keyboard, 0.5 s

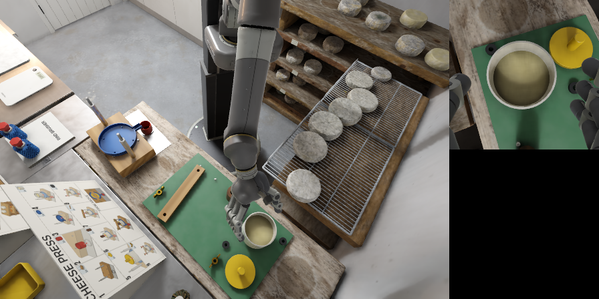R 140 719 147, 27 80 -54, -90 0 -44, 132, tips 0 -79 176, 30 76 178, 0 77 179, -30 76 178. Base. Camera 856, 4 88 48, 100 -5 0

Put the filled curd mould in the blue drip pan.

> d7 f36 s13
